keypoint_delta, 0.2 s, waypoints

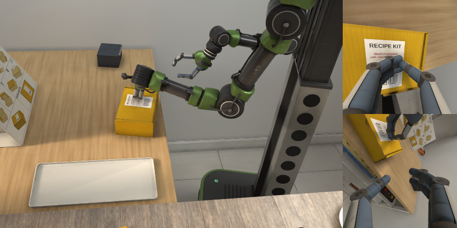R 77 933 1434, -90 44 -3, -42 -84 33, 40, tips 0 -29 145, 12 28 147, -12 28 147. L -95 1002 1324, -17 94 30, 13 -28 95, 0, tips 0 5 145, 12 -3 146, -12 0 144. Base. Camera 1096, 3 64 77, 100 -5 0

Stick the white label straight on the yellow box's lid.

R499500500503504498499497501t500500500i500500500m500500500 L488504501499501499499501499t500494497i500503499m500501501 B500500500
